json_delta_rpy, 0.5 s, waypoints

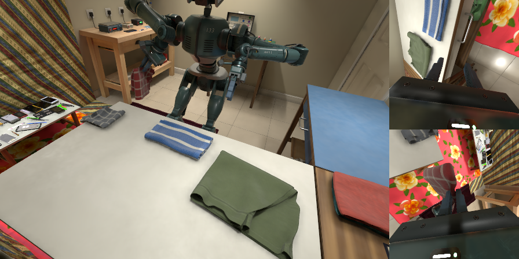R 474 -143 933, 7 -60 -80, -15 -80 58, 11. L 453 295 887, 62 0 -79, -79 -1 -62, 50. Base. Camera 1205 416 1275, -74 -27 -62, -39 92 7

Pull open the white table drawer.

{"right": {"grip": 0.08}, "left": {"position": {"x": 15.0, "y": -33.1, "z": -84.0}, "rotation": {"roll": 0.1, "pitch": -14.8, "yaw": 0.1}, "grip": 0.42}, "base": {"forward": 0.2, "left": 0.0, "turn_left": 0.0}}
